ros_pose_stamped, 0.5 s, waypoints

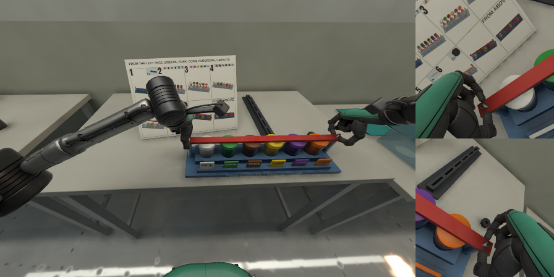R 477 -450 89, -4 1 -100, 100 -1 -4, 11, tips 18 28 107, 18 63 108, 6 45 63, -10 43 56, -22 42 51. L 479 46 91, -4 1 -100, -100 0 4, 11, tips 18 -28 107, 18 -63 109, 6 -45 63, -10 -43 56, -22 -41 50. Base. Head -2 34. Camera 161 -4 411, 72 -3 -70, -4 -100 1
right_pose: {position: {x: 0.4772, y: -0.4496, z: 0.0895}, orientation: {x: -0.709, y: -0.705, z: 0.011, w: 0.017}}
right_gripper: {position: 0.0106}
right_thumb: {thumb_x: 0.0175, thumb_y: 0.0284, thumb_z: 0.1071}
right_index: {index_x: 0.0179, index_y: 0.0634, index_z: 0.1085}
right_middle: {middle_x: 0.0063, middle_y: 0.0447, middle_z: 0.0628}
right_ring: {ring_x: -0.0099, ring_y: 0.0431, ring_z: 0.0561}
right_little: {little_x: -0.0218, little_y: 0.0416, little_z: 0.0513}
left_pose: {position: {x: 0.4789, y: 0.0459, z: 0.0911}, orientation: {x: 0.706, y: -0.707, z: -0.016, w: 0.010}}
left_gripper: {position: 0.0105}
left_thumb: {thumb_x: 0.0182, thumb_y: -0.0283, thumb_z: 0.1072}
left_index: {index_x: 0.0183, index_y: -0.0629, index_z: 0.1090}
left_middle: {middle_x: 0.0064, middle_y: -0.0446, middle_z: 0.0628}
left_ring: {ring_x: -0.0101, ring_y: -0.0429, ring_z: 0.0555}
left_little: {little_x: -0.0218, little_y: -0.0414, little_z: 0.0505}
base: {forward: 0.0000, left: 0.0000, turn_left: 0.000}
head: {pan: -0.040, tilt: 0.602}

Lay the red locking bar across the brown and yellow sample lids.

right_pose: {position: {x: 0.4931, y: -0.4531, z: 0.1217}, orientation: {x: -0.706, y: -0.708, z: 0.008, w: 0.014}}
right_gripper: {position: 0.0189}
right_thumb: {thumb_x: 0.0167, thumb_y: 0.0214, thumb_z: 0.1066}
right_index: {index_x: 0.0169, index_y: 0.0712, index_z: 0.1079}
right_middle: {middle_x: 0.0063, middle_y: 0.0442, middle_z: 0.0673}
right_ring: {ring_x: -0.0099, ring_y: 0.0426, ring_z: 0.0591}
right_little: {little_x: -0.0218, little_y: 0.0401, little_z: 0.0538}
left_pose: {position: {x: 0.4798, y: 0.0521, z: 0.1558}, orientation: {x: 0.707, y: -0.707, z: -0.015, w: 0.010}}
left_gripper: {position: 0.0228}
left_thumb: {thumb_x: 0.0167, thumb_y: -0.0192, thumb_z: 0.1072}
left_index: {index_x: 0.0169, index_y: -0.0736, index_z: 0.1080}
left_middle: {middle_x: 0.0064, middle_y: -0.0432, middle_z: 0.0683}
left_ring: {ring_x: -0.0101, ring_y: -0.0419, ring_z: 0.0590}
left_little: {little_x: -0.0218, little_y: -0.0399, little_z: 0.0535}
base: {forward: -0.0001, left: 0.0000, turn_left: 0.000}
head: {pan: -0.038, tilt: 0.600}
